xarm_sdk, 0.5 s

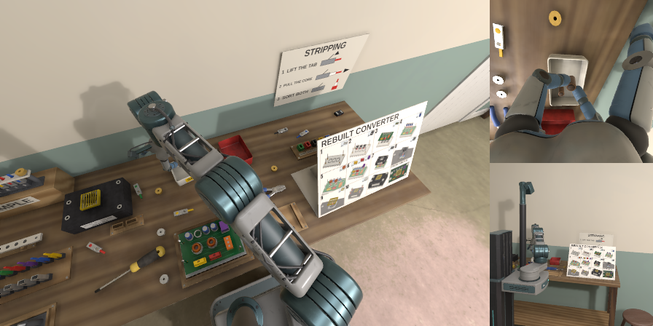R -137 672 103, -3 11 -99, 51 86 8, 13, tips 0 -16 156, 118 0 143, 0 16 156, -119 0 143. Base. Head 70 58. Camera -36 228 693, 18 50 -85, 94 -34 0
arm.set_servo_cartesian([-137.3, 672.4, 102.9, 175.2, -4.8, 149.9])
arm.set_gripper_position(67)
arm.move_thumb(0.0, -15.7, 156.3)
arm.move_index(117.6, 0.0, 143.3)
arm.move_middle(0.0, 15.9, 156.2)
arm.move_ring(-119.1, 0.0, 142.6)
base.move(0.0, 0.0, 0.0)
head.move(69.9, 58.0)

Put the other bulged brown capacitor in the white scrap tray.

arm.set_servo_cartesian([-137.8, 678.0, 86.2, 175.1, -4.9, 150.0])
arm.set_gripper_position(0)
arm.move_thumb(0.0, -7.6, 152.3)
arm.move_index(117.9, 0.0, 143.1)
arm.move_middle(0.0, 1.7, 148.8)
arm.move_ring(-119.1, 0.0, 142.8)
base.move(0.1, 0.0, 0.0)
head.move(69.8, 58.0)
